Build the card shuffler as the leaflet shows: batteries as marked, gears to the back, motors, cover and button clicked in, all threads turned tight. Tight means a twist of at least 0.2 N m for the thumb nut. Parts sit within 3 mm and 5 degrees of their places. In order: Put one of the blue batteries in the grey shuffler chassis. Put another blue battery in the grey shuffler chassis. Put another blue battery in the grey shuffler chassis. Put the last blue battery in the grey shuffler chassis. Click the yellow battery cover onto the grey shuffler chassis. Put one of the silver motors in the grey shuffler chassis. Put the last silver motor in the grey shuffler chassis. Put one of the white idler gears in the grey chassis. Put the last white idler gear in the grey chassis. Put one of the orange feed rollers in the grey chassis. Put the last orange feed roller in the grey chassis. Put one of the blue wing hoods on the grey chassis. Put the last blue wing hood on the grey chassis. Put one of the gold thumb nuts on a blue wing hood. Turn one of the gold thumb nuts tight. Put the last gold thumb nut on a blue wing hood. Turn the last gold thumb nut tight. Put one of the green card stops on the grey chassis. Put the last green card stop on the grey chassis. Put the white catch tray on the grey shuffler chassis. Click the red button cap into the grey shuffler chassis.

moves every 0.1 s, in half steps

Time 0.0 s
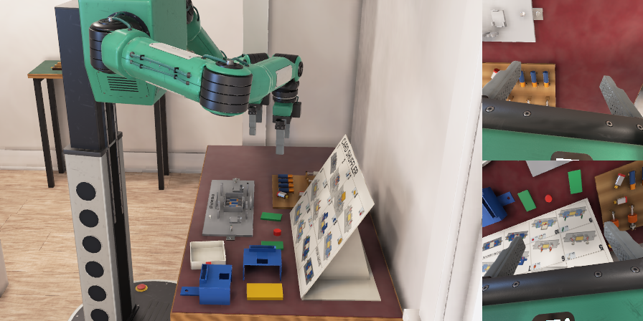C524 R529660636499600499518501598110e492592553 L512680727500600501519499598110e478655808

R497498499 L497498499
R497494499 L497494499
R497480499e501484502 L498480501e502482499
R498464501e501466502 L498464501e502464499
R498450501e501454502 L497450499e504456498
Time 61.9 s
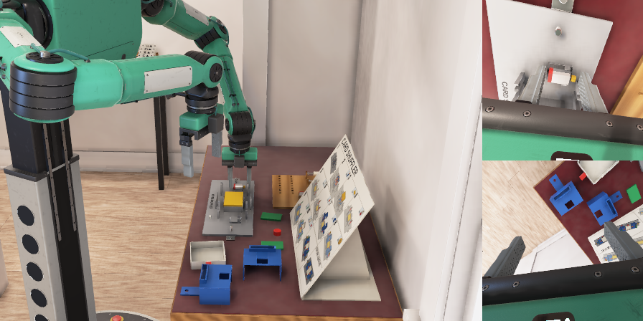C524 R480639557499600499545501589110e421571487 L499717691500600500600500498045e472610763

hold
hold
L497490499
L497472499
L507450497500508500500
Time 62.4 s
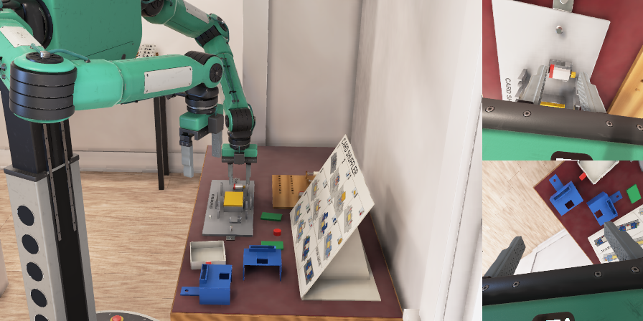C524 R480639557499600499545501589110e421571487 L499713691500600500600500497042e472608764

L525430493499524498500
L551430487499548498505
L574450481499572498500
L590474476500586500500
L596492475500592500500
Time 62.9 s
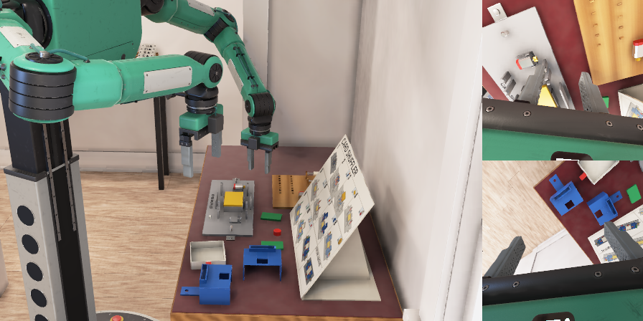C524 R480639556499600499545501589110e421571487 L517701686500600499582500443047e479603762

L594504474500594500500
L593512473499594498500
L588516472501592497500
L581518476503584497500
L567518479503570497500
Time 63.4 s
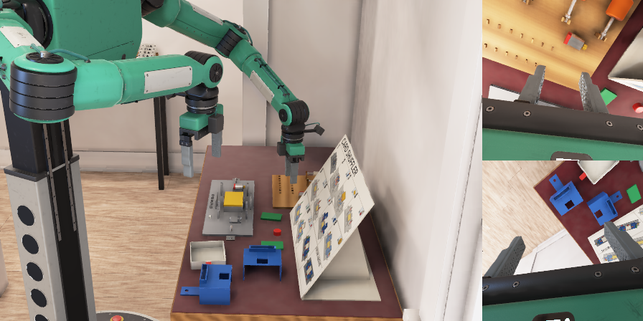C524 R480639557499600499545501589110e421571487 L541705679499600500514500401047e489612749

L547514484501552497500
L528510490501534497500
L513510494501518497500
L505508496500508500500
L499506498
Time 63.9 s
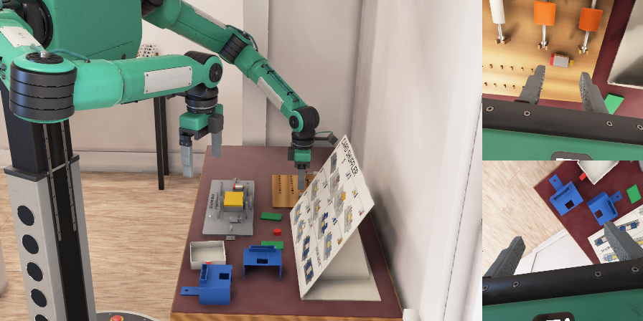C524 R480639557499600499545501589110e421571487 L547709677500600500491500400047e493615742

L498504501
hold
hold
hold
L496512500
L496526500499502498500
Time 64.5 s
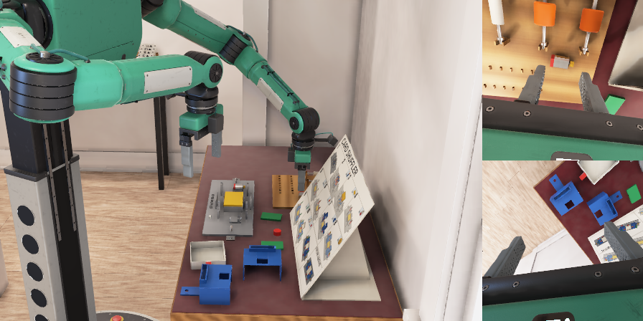C524 R480639556499600499545501589110e421571487 L547710677500600500491500400047e493616742

L496536500
L498534501
L496526502
L497514499
L497506499
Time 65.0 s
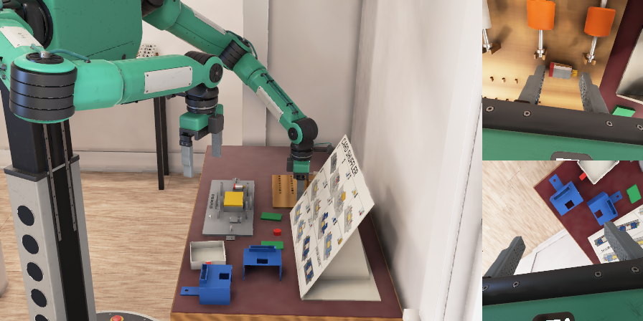C524 R480639556499600499545501589110e421571487 L547718677500600499490499400047e492619739

L497502499502500499460
L496500502502500499460
L497498499500500500464
hold
L497496499
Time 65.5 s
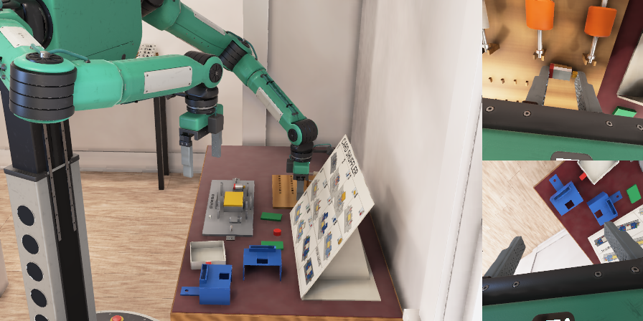C524 R480639556499600499545501589110e421571487 L547719677500600500490500400035e492620739

L497482499
L494462496500496500500
L477442482500478500500
L453434462500456500500
L425444443501434502500
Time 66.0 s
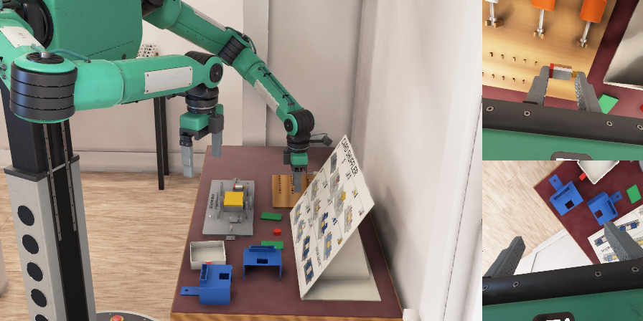C524 R480639557499600499545501589110e421571487 L542708673500600500507500400035e492616743

L408458429499416503500
L400472421499406503500
L400484421499406503500
L400494421500406500500
L401502423500406500500
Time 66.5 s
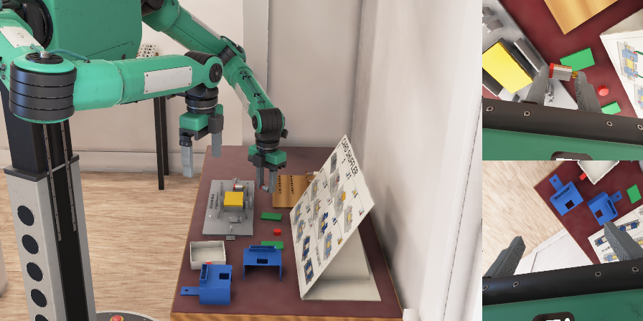C524 R480639556499600499545501589110e421571487 L517702654500600500578500437035e486626739

L408510429500412500500
L419516439500422500500
L440522457500444500500
L459524472500464500500
L478522485500480500500
